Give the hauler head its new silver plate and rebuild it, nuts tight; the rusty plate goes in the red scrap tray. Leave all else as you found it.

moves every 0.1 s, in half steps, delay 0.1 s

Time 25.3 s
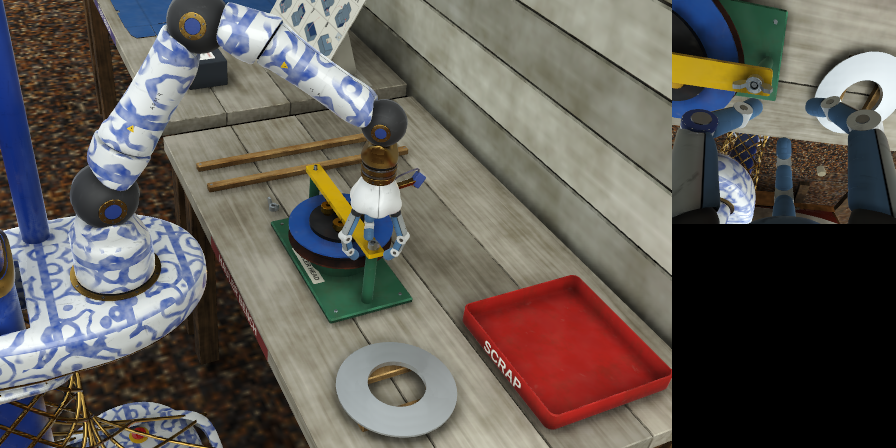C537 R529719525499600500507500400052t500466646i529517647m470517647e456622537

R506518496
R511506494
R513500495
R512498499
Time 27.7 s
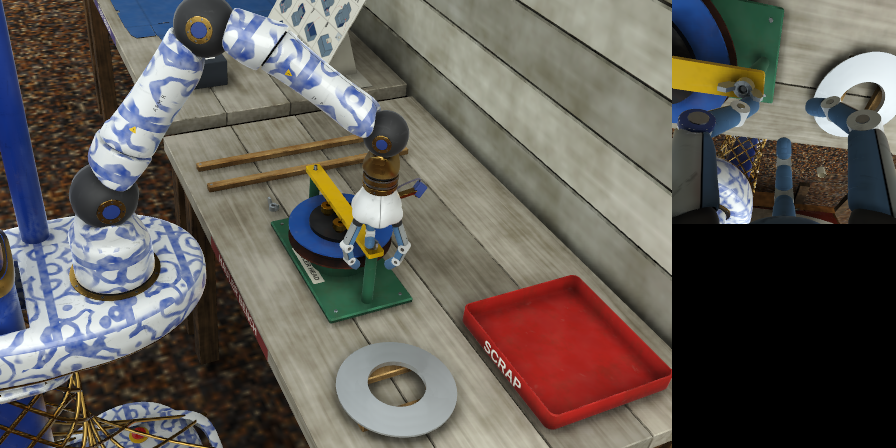C537 R531721524499600500506500400053t500464647i529517647m470517647e458623537

R530500536
R508500545
R483500543t500497501
R466500531t500495501
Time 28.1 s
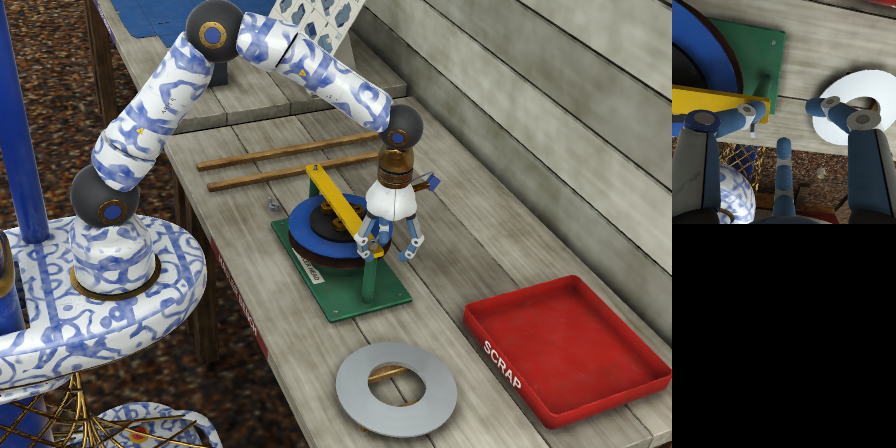C537 R535721531499600500506500400049t500471645i529517647m470517647e462626540

R456500509t500494502
R456500486
R471498467t500498501
R490498456
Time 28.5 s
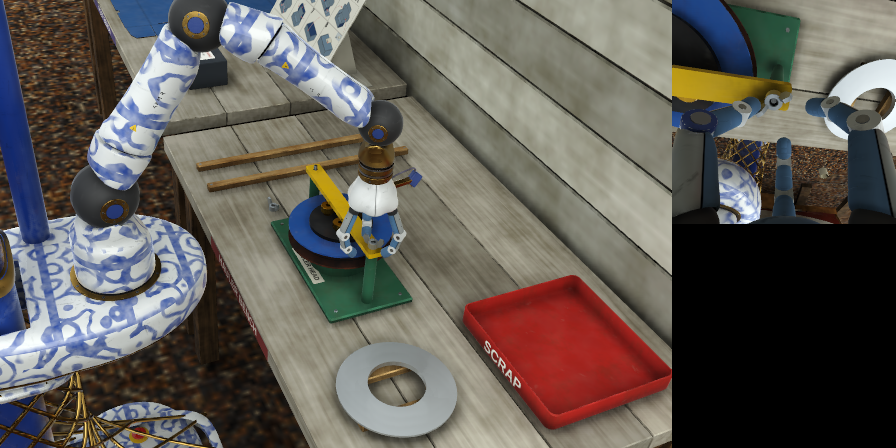C537 R527721531500600500506500400054t500463648i529517647m470517647e456622540

R515498458t500502499
R532500469t500504499e531518503
R544500490t500505499
R550500512t500505499
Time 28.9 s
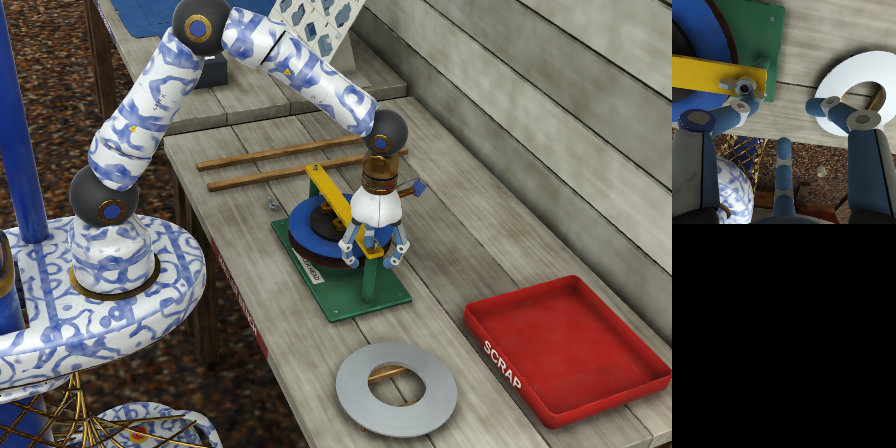C537 R530721524499600500506500400053t500464647i529517647m470517647e458623538

R533500533
R510500544
R486500544t500497500
R469500534t500496501
